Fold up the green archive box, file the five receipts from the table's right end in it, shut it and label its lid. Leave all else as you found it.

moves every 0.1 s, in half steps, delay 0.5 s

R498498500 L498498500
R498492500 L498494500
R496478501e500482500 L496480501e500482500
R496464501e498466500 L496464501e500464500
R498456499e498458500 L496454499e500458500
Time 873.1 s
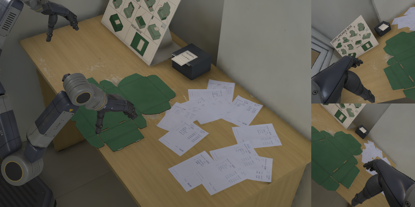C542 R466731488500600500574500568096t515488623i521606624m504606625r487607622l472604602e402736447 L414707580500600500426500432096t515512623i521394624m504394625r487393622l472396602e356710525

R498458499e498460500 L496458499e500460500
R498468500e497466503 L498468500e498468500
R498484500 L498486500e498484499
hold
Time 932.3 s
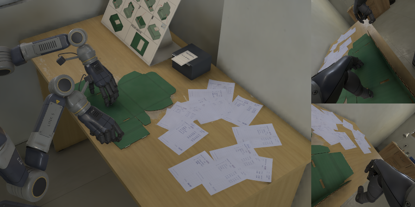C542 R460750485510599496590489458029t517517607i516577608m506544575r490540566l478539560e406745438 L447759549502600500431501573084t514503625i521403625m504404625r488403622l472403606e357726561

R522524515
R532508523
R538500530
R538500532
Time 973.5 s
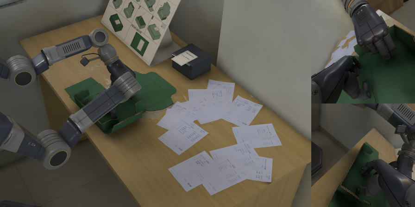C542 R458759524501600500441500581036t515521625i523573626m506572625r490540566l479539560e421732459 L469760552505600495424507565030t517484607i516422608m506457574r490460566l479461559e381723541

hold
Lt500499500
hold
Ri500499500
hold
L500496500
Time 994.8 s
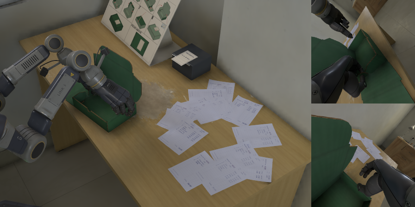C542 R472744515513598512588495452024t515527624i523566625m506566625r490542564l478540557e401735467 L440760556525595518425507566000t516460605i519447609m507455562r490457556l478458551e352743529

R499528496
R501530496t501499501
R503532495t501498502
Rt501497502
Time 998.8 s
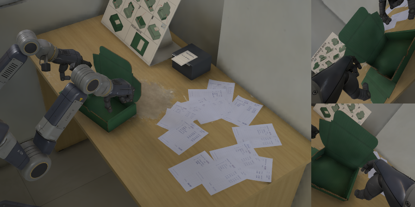C542 R467736515502600509561492579060t515509625i523584625m506584625r490540566l478539560e408739455 L425741558509599513413514452029t516484607i516423608m506456574r490460566l479461560e344746520

R501518506495428497500 L486528511483424498500
R501518506495428497500e542464521 L488530509483424498500
R499520504495426497500 L491532504485424497500
R499526504495432497500 L493534504485430497500
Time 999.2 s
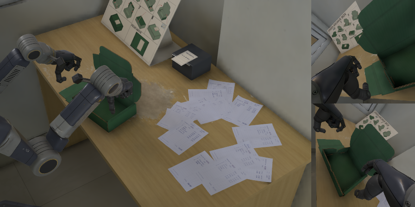C542 R466738518499600505509495599060t515509625i523584625m506584625r490540566l478539560e418735458 L419743560507600504455507411029t516484607i516423608m506456574r490460566l479461560e347746519

R500554502497456497500 L494542501489456498500
R499580502500482498500 L496548501496482499500
R498570500 L498532499
R500540498
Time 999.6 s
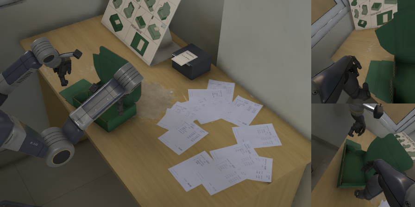C542 R466743519500600500454499589060t515509625i523584625m506584625r490540566l478539560e428727462 L416750562509600496511495401029t516484607i516423608m506456574r490460566l479461560e355744519

R500524498
R500518498
R500518498m500501501
R500518498i500502501 L500502502
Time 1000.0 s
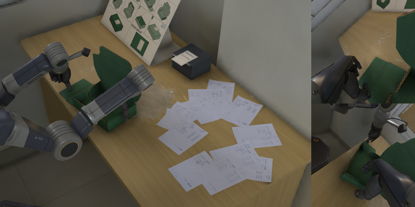C542 R466756520501600498431502572060t515509625i523584625m506584625r490540566l478539560e429726461 L415759563512599493539489408029t516484607i516423607m506456574r490460566l479461560e355744518

Rm500502501
hold
L500502500500498500500
Ri500503501m500503501 L498508500
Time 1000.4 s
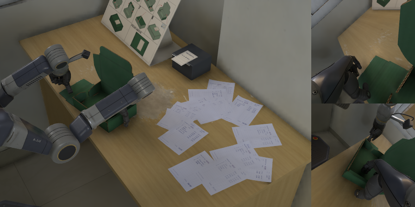C542 R466759520501600500431500573059t515509625i524583625m506583625r490540566l478539560e429727460 L415759562512599493538489408029t516484607i516423607m506456574r490460566l479461560e355744518

L498516499
Ri500504500 L499518496
Ri500504500m500503501 L503514495
L509508494
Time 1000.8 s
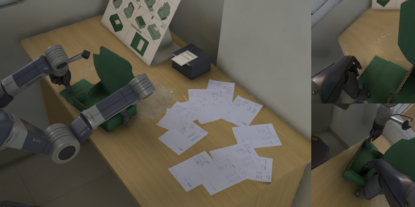C542 R466759520500600501431500572059t515509625i524583625m506583625r490540566l478539560e429727460 L415760563512599493538489408029t516484607i516423607m506456574r490460566l479461560e355744518

Ri500505500 L510502491
Rr500499500 L506500492
Rm500504501
hold
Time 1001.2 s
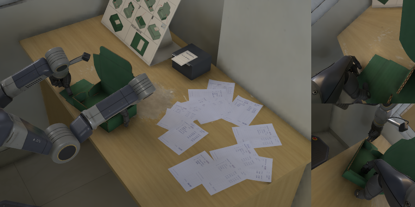C542 R467759520500600501431500572059t515509625i524583625m506584625r490540566l478539560e429727460 L415763562512599493539489409029t516484607i516423608m506456574r490460566l479461560e353744518

Lt500499499
Ri499506500 L502502500t500495499i500504499m500500499r500500499l500500499
Lm500500498r500500498l500499498
Li500505500m500500498
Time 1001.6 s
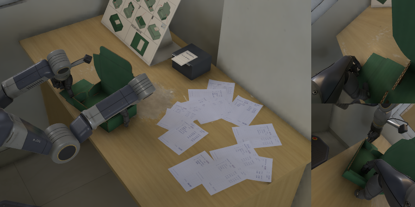C542 R467759520501600501431500572059t515509625i524583625m506584625r490540566l478539560e429727460 L417763561512599493539489409030t516484607i516422607m506456574r490460566l479461560e354744518

L502500500m500500498r500499498l501499498
Ri499507501m500505502 L502494501498500499500m500500498
L502488501493500497500t501499500i501504499r500499499
L504478501489502496500i501505499
Ri499507500 L508470498486502495500t501499500r500500499
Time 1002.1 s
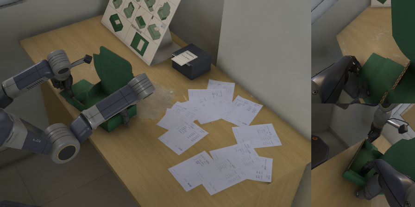C542 R467759520501600501431500572060t515509625i524583625m506584625r490540566l478539560e429727460 L417763561512599493539489409025t516479606i516423607m506456572r490460564l478461558e354744518

L511466495486502493500t500499500
Ri499508500m500505501 L513466493486502491500e528488497
L516472490486502493500e534486486
Ri500508499r501500499 L518480488486504495500t500499500i501505499m500500499l500500499e534486478
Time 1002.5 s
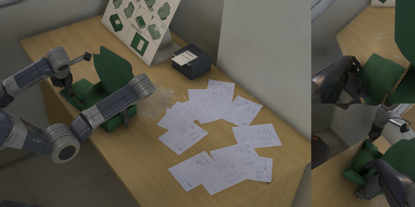C542 R467759520501600501431500572060t515509625i524583626m506584626r490540567l478539560e429726460 L417761561513598488539484409023t517478606i516424607m506456570r490459563l479460557e356743518

L516492488488504495500t500498500i501506499r500500499e523490482
L514500490490502494500t500498499i501507498m500500498l500500499
Rm500506501 L511512493493502497500t500497499i501508498r500500499l500500499
Ri500503500 L507520494t500497499i501507499r499499499
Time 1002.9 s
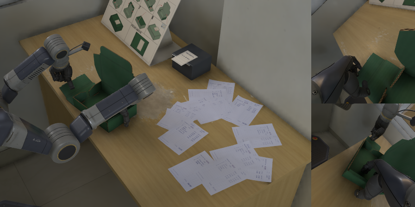C542 R467759520501600501431500572060t515509625i523584626m506584626r490540567l478539560e429726460 L419754560518596478538473412023t517478606i516424607m506456570r490459562l479460557e362741518

Ri500502500r499500500 L503518497t500499500i500503501
Ri500501500 L502508501t500498500i500504500
Ri501500500m500507502 Lt500498500i500505500
Ri500499500 L502502500t501496499i501506499
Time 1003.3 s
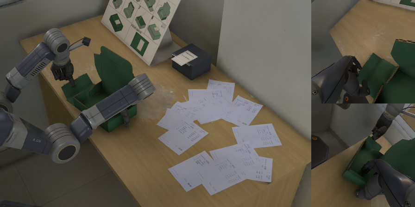C542 R467759520501600501431500573062t515509625i523588625m506583625r491540566l479540560e429727460 L421753559521594472536466413019t517476605i517427605m506456569r490459561l479460556e365740516

Lt501495499i501507499
Ri500498501 Lt501495499i501507498m500499500r500500499l500500499
Ri500497501 Lt500495499i501508498
Ri500496501m499508502 Lt500496499i501508498
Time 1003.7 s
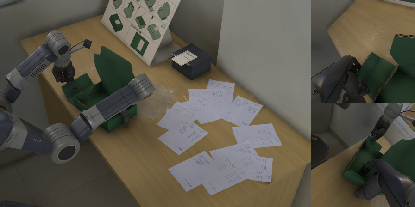C542 R467759520501600501431500573062t515509625i523588625m506584625r490540566l479540560e429727460 L421755559521594471536465413015t517473605i517430606m506456568r490459561l479460555e364740516

Lt500496499i501508498
Ri500495500 Lt501495499i501508498
Lt501495499i501508498m501500500
Ri501494500m500508502 Lt501494499i501508498r500499499
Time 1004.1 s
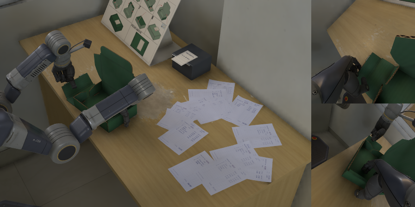C542 R467759520501600501431500573062t515509625i523588625m506583625r490540566l478540560e429727460 L421755559521593471536465413007t518467604i518434606m506456567r490459560l478460555e364740516

Lt500494498i501508498m500500499l501499499
Ri501493500m500509502 Lt500494498i501508498
Ri500493500 Lt501493497i502510496r500500499
Ri500493500 Lt501492496i502511495l500500499
